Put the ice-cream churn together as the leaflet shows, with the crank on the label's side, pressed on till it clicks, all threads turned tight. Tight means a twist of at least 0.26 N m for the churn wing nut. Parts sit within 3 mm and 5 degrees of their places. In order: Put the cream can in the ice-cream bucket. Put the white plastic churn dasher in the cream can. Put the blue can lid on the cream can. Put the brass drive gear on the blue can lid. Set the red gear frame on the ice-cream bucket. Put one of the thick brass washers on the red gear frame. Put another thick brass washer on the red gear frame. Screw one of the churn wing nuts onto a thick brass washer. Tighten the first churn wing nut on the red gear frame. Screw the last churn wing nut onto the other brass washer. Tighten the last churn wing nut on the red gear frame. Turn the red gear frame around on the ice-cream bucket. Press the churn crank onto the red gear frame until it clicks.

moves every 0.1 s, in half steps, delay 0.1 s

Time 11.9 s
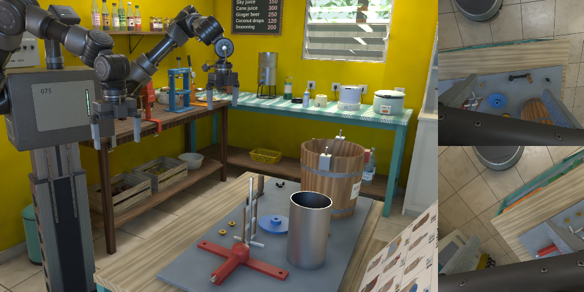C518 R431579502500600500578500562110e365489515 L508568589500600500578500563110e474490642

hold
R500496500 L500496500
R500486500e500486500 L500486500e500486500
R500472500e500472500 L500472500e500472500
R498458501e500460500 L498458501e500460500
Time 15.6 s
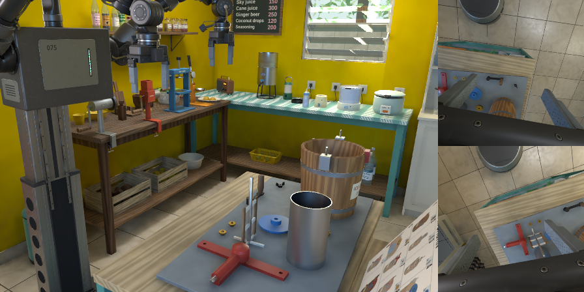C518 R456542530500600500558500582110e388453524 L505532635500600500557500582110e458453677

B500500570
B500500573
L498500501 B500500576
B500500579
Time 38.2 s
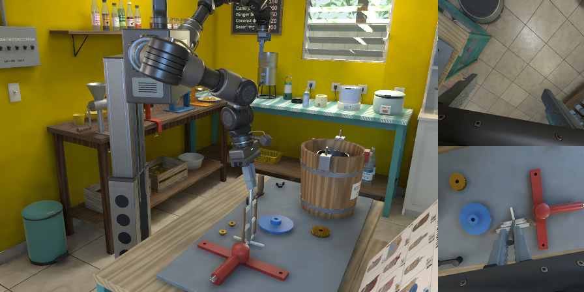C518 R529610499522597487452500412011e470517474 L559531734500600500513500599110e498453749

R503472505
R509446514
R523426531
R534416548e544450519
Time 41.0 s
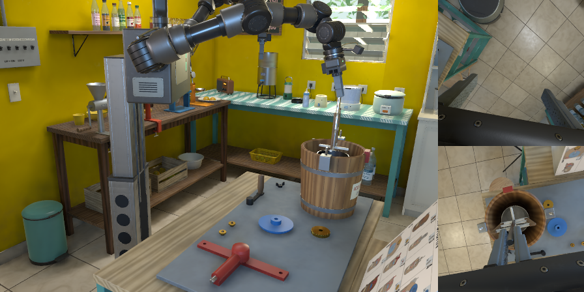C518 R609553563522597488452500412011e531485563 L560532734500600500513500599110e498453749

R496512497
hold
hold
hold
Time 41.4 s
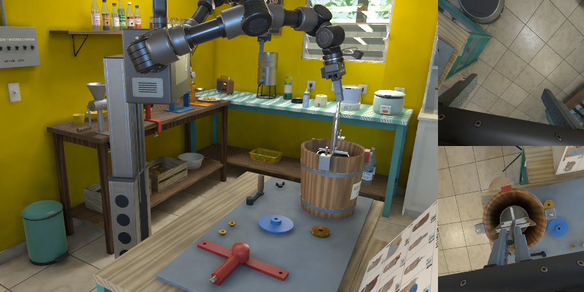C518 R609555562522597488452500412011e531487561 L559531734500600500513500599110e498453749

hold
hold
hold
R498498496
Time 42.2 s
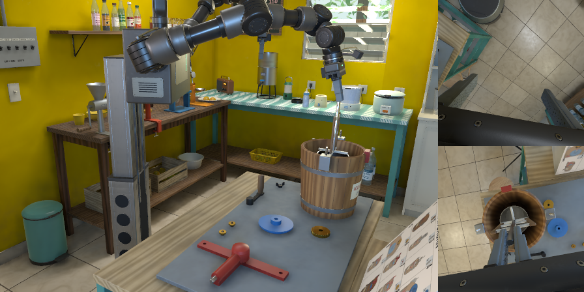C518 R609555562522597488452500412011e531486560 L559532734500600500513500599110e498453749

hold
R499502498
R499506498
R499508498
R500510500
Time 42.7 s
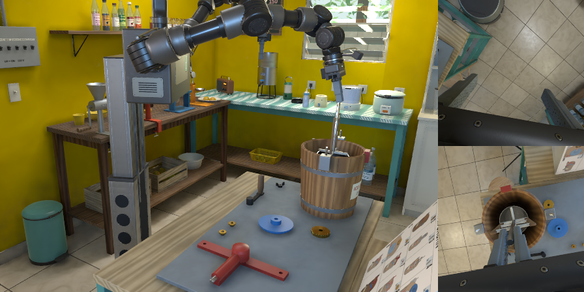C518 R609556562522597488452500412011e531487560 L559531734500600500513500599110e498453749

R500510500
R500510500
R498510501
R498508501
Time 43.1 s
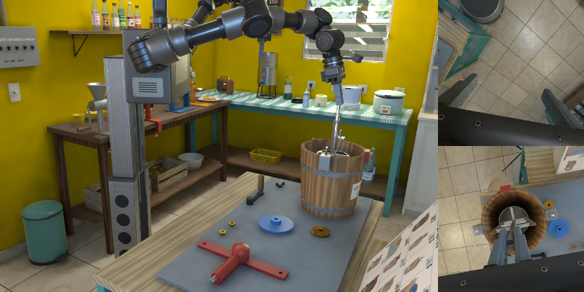C518 R609559562522597488452500412011e532488559 L559531734500600500513500599110e498453749

hold
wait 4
R499498503
hold
hold
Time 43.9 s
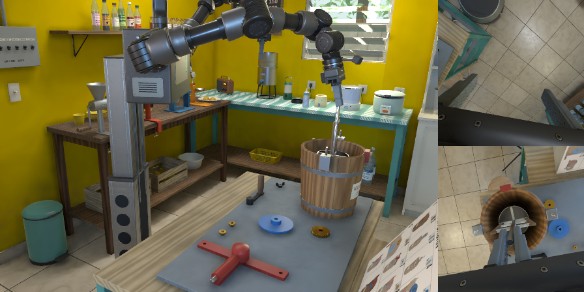C518 R609559562522597488452500412011e532488559 L559531734500600500513500599110e498453749

hold
R500518500
R500540500
R499562498
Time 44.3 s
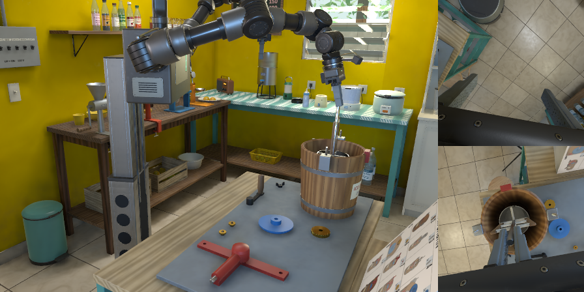C518 R609561562522597488452500412011e532489559 L559531734500600500513500599110e498453749

R499572498
R498580501
R498580501e510556484
R498576501
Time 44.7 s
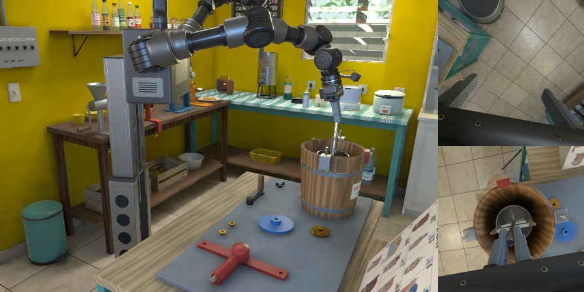C518 R609578562522597488452500412011e535500555 L560531734500600500513500599110e498453749

R497572499
R497564499
R499556498
R500544500
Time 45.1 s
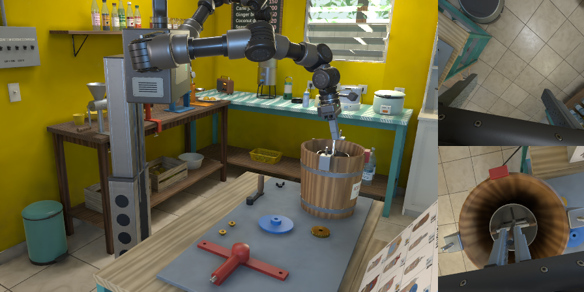C518 R609591562522597488452500412011e536508554 L559532734500600500513500599110e498453749

R498534501
R498524501
R498516501
R498508501
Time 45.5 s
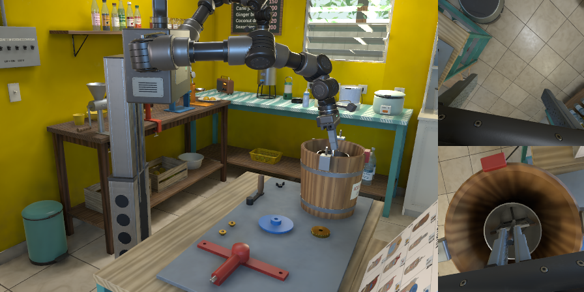C518 R609600562522597488452500412011e536514555 L559532734500600500513500599110e498453749

hold
hold
hold
R500500500500500500517
hold
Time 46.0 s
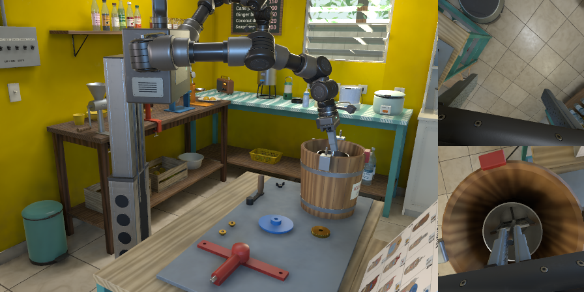C518 R609600562522597488452500412011e536514555 L559531734500600500513500599110e498453749

hold
hold
R500498500
R500494500
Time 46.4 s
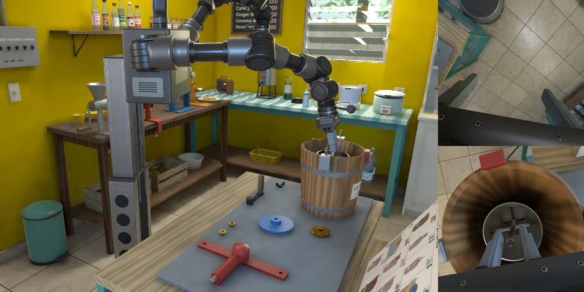C518 R609600562522597488452500412028e536514555 L559532734500600500513500599110e498453749

R500468500
R494442496500500500530
R471436481
R443450463
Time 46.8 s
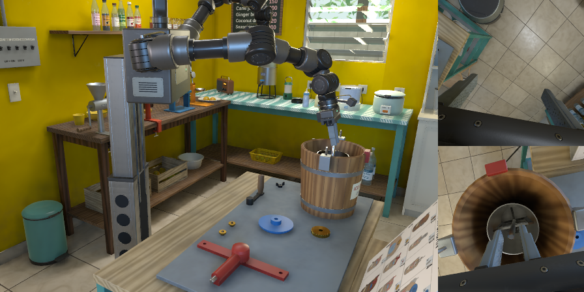C518 R608593562522597488452500412032e536510554 L560532734500600500513500599110e498453749

R423470448
R412488440503502501500
R408502437e454474393
R409508439502502504500
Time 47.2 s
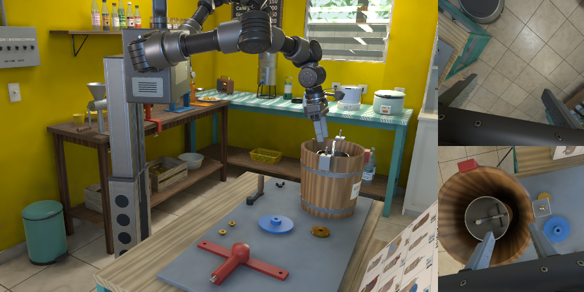C518 R592587551523597488452500412058e529500532 L559531734500600500513500599110e498453749

R412524444
R416538449
R422558451
R432570455502502504500
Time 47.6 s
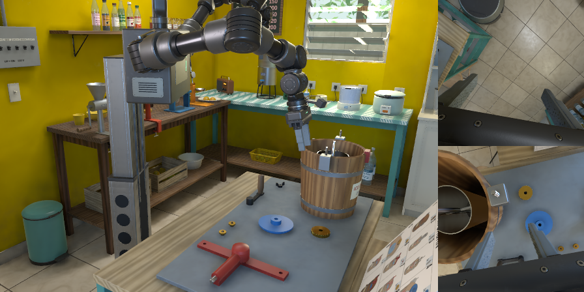C518 R575593540522597488451500413058e519499513 L559532734500600500513500599110e498453749

R444584460
R452592468
R461596474e486554476
R466598479501500502500
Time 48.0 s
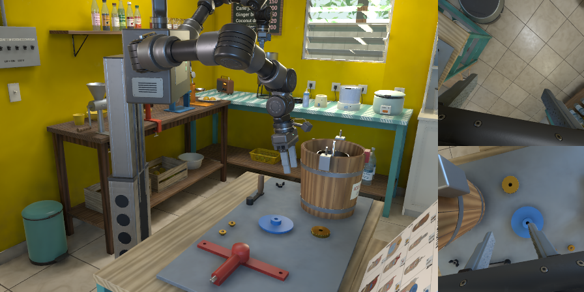C518 R563611532520597489450500413058e514509503 L559531734500600500513500599110e498453749

R469594481e488568484
R472590482501502502500e483578482
R477580484e485564487
R480572485
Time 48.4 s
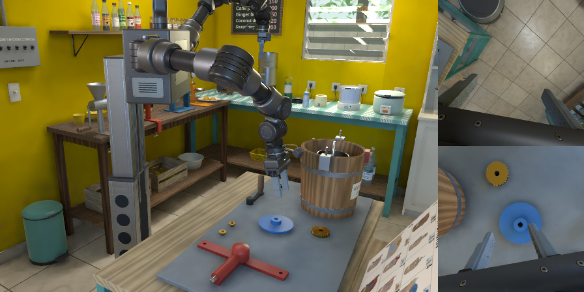C518 R557630528518598489450500414058e511523500 L559531734500600500513500599110e498453749

R482562491
R488548493
R492538497
R496528497
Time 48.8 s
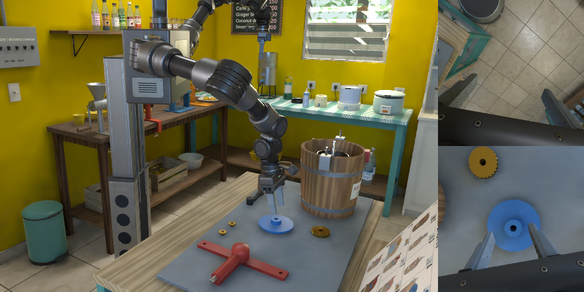C518 R554642526518598489450500414058e510532499 L559531734500600500513500599110e498453749

R500516500
hold
hold
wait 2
R498516501501502502500
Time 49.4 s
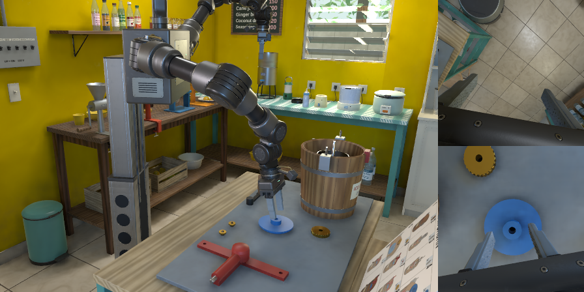C518 R554645526519598489450500414058e510535500 L559531734500600500513500599110e498453749

R497532499
R497536499
R499526498
R500516500
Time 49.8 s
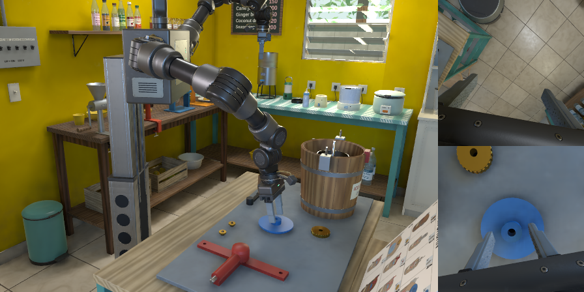C518 R553650526518598489449500414058e510539501 L559531734500600500513500599110e498453749

R501508502
hold
R500502500
R500500500502500499460
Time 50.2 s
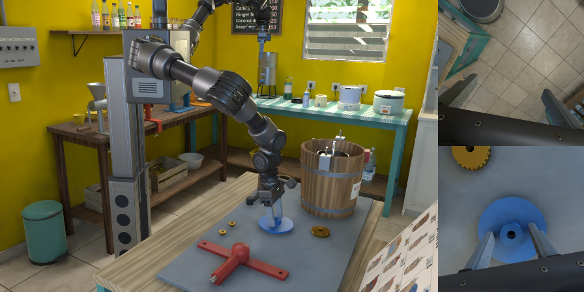C518 R553653526518598489449500414058e510540502 L559531734500600500513500599110e498453749

R500500500500500500460
R499500498500500500460
R500500500500500500460
R500500500500500500460
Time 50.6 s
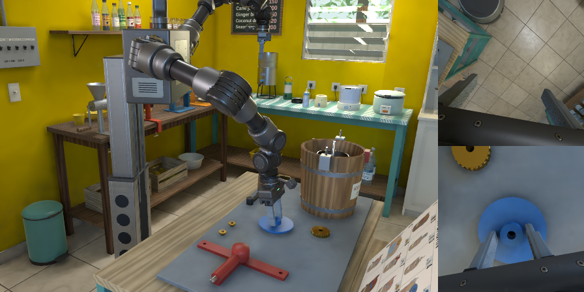C518 R554653526518598490449500414041e510540502 L559531734500600500513500599110e498453749

hold
R500496500
R501474502
R504446503e502460490
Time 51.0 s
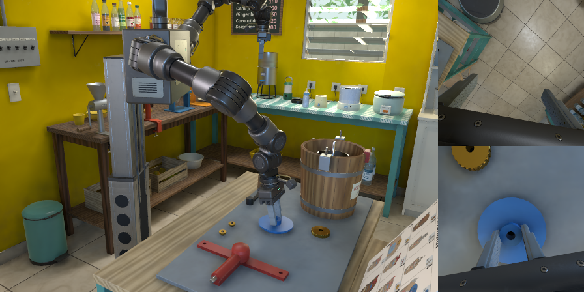C518 R553653526518598490449500414035e510540502 L559531734500600500513500599110e498453749

R511422508e505446491
R517406512e505436491
R523396516e507434497
R526396517501498502500e511430504
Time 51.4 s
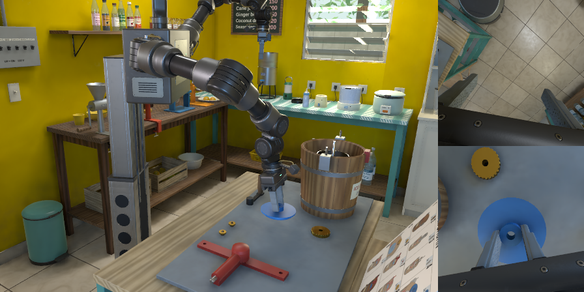C518 R556638527518598490449500414035e511530500 L559531734500600500513500599110e498453749

R526396517
R526394517
R526394519
R526394519
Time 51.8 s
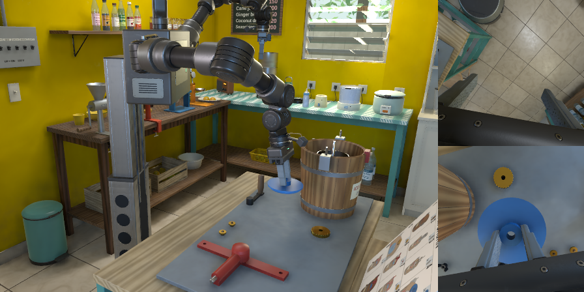C518 R562613531518598490450501413035e512513501 L559531734500600500513500599110e498454749

R530396521500498500500
R533398524
R543404531e518436538
R553414537
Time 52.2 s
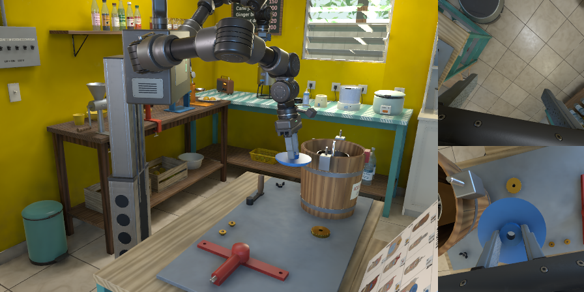C518 R568592536518598491451501413035e514500506 L559531734500600500513500599110e498453749

R568436545
R578458554
R587478558498498501500
R589494562
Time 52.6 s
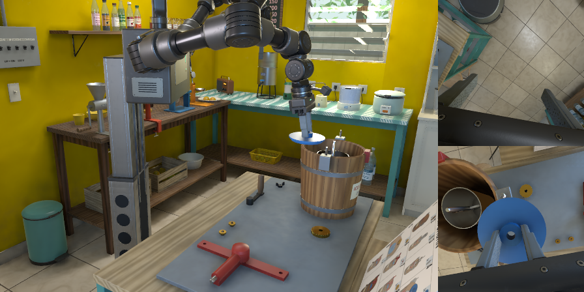C518 R580580544518598491451500413035e521495517 L559531734500600500513500599110e498453749

R585502557
R577502552
R565502545
R557506537
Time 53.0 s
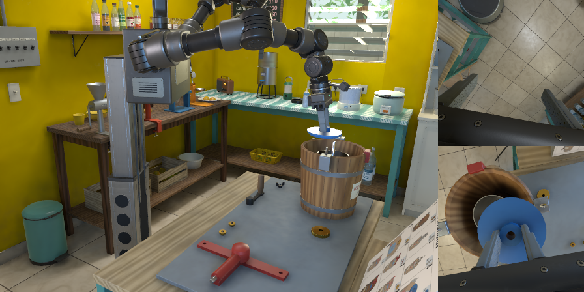C518 R598580556517598490451500413035e531498539 L560532734500600500513500599110e498453749

R544514528
R529520519499498498500
R515522508
R504520500
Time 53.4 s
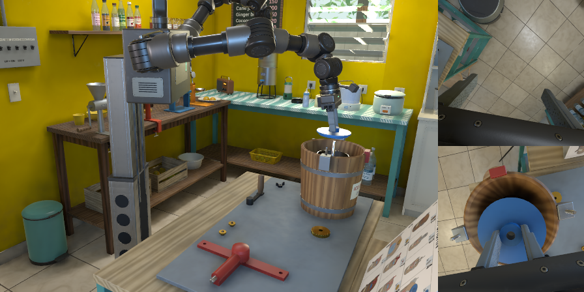C518 R608583563517598490452500412035e536506558 L560532734500600500513500599110e498453749

R501514497
R499504498
hold
hold
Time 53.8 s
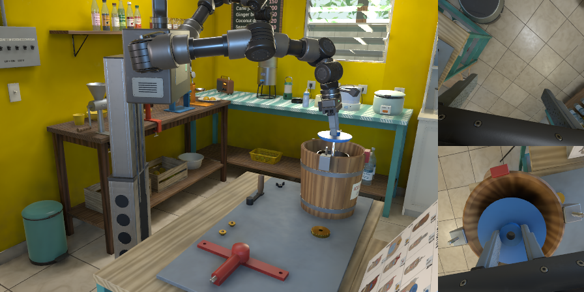C518 R608585563518598490452500412035e536507558 L559531734500600500513500599110e498453749

hold
R499502498
R500506496
R500510496501500497500
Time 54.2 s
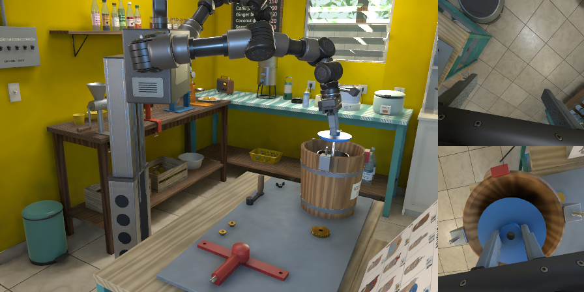C518 R608585563518598490452500412035e536507558 L559532734500600500513500599110e498453749

R501510497
R499510498
R500512500
R500512500
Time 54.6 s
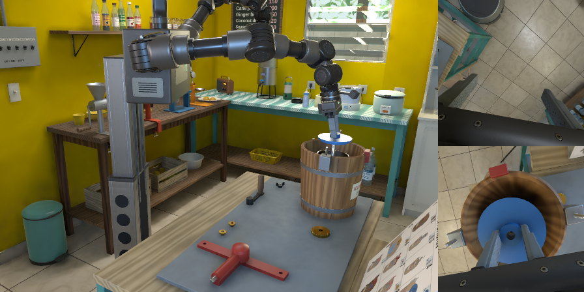C518 R608587562519598490452501412035e536508556 L559531734500600500513500599110e498453749

R500512500
R500510500
R497510499
R497510499
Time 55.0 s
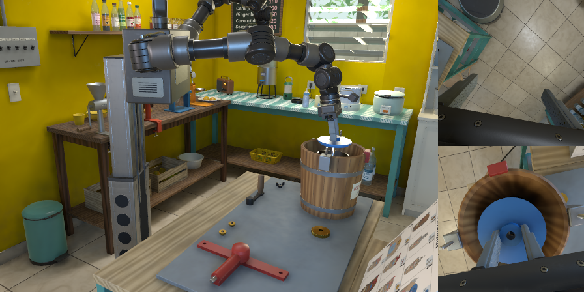C518 R608590562519598490452501412035e536510556 L559532734500600500513500599110e498453749

R499512498
R500512500
R501512502
R501510502
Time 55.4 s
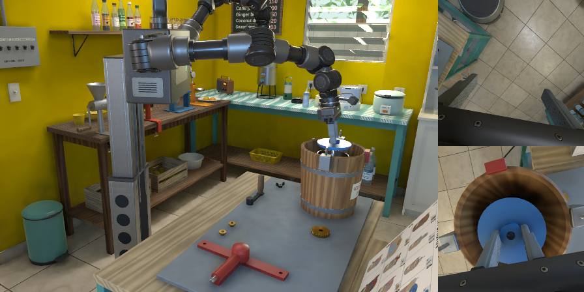C518 R608593562519598490452501412035e536511556 L559531734500600500513500599110e498453749

R500510500
R499510498
R497512499
R497512499
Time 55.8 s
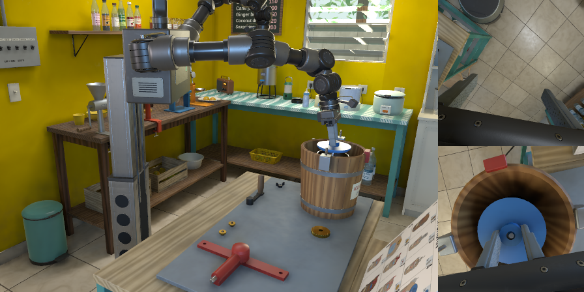C518 R608595562519598490452501412035e536513556 L559532734500600500513500599110e498453749

R500510500
R500510500
R498512501
R498512501
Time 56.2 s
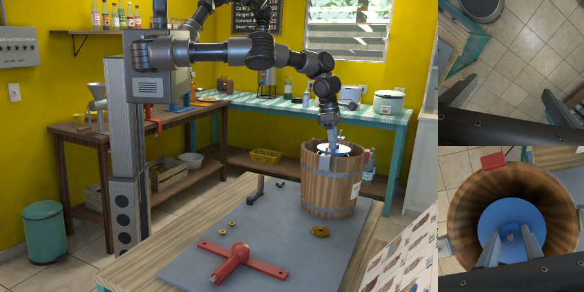C518 R608597562519598490452501412035e536514556 L559531734500600500513500599110e498453749

R500510500
R500510500
R500510500
R500512500
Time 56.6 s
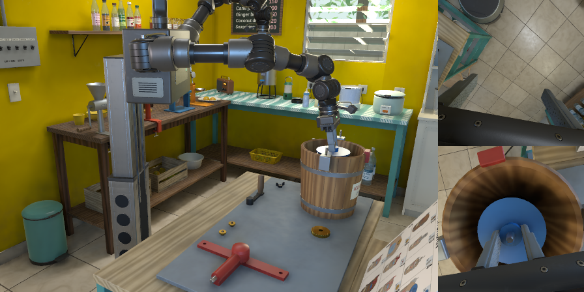C518 R608600562519598490452501412035e536516556 L559531734500600500513500599110e498453749

R500512500
R499512498
R499508498
hold
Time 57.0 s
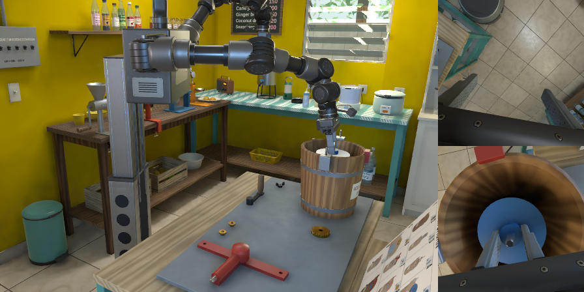C518 R608602562519598490452500412035e537518557 L559531734500600500513500599110e498453749

hold
hold
R500504500500500500517
hold
hold
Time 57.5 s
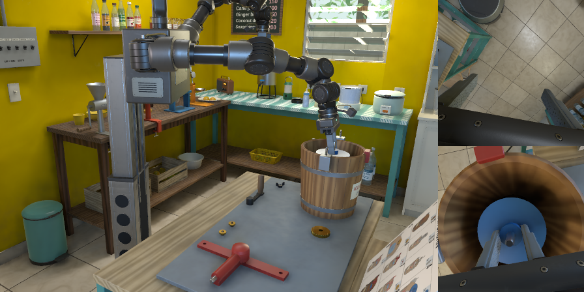C518 R608603562519598490452500412042e537518557 L559531734500600500513500599110e498453749

R501500497
hold
R499494498
R498466501
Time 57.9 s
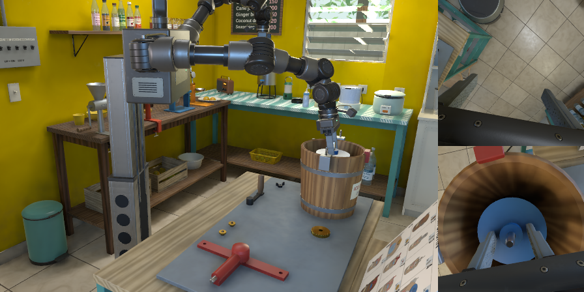C518 R608603562519598490452500412052e537518557 L559531734500600500513500599110e498453749

R494436501500500500528
R469428495
R439442487499498498500e475426399
R414464481500496496500
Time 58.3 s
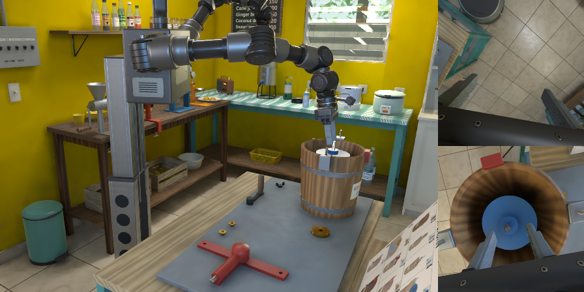C518 R604591562519598490452500412052e536510551 L560532734500600500513500599110e498453749

R397484478500494496500
R389496475500494496500
R388500473499494498500
R392502467499494498500
